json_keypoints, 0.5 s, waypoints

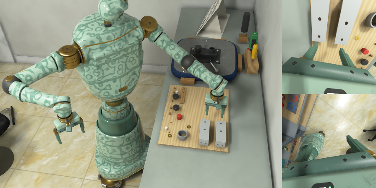R 359 -407 202, -1 0 -100, 0 -100 0, 110. L 588 313 110, 0 0 -100, -76 -65 0, 70. Base. Camera 1456 -629 1367, -65 37 -66, 54 84 -6
{"right": {"points": [359.6, -407.0, 322.1, 358.5, -341.9, 202.1, 358.9, -471.9, 202.0]}, "left": {"points": [588.3, 312.8, 230.0, 554.2, 283.8, 110.0, 622.7, 341.8, 110.1]}, "base": [0.0, 0.0, 0.000]}

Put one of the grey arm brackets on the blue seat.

{"right": {"points": [359.2, -407.2, 322.1, 358.1, -342.1, 202.2, 358.5, -472.1, 202.1]}, "left": {"points": [588.2, 312.6, 230.2, 554.1, 283.7, 110.2, 622.5, 341.7, 110.3]}, "base": [58.5, -51.3, 0.042]}
